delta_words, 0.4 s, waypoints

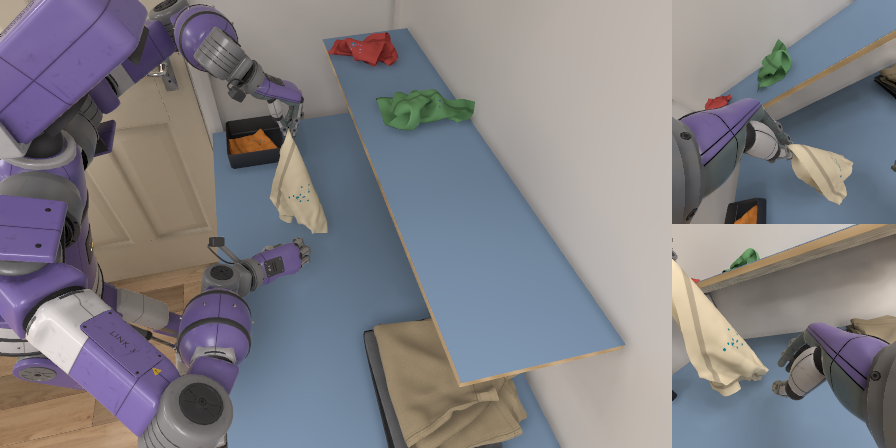R -132 785 604, 1 64 77, 98 -14 10, 23, tips 15 28 124, 21 66 125, 4 66 126, -13 66 122. L -119 589 770, 0 100 0, -92 0 -40, 0, tips 15 -41 126, 23 -51 126, 4 -50 126, -13 -47 122. Base. Camera 1700, -2 76 65, 100 3 0

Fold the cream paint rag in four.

R left 3 up 6 away 6 tipaway 3 cw 3 tipright 2t500500500i499501500 L away 1 ccw 10t502480493i497511495m500506497r500500500 B500500500
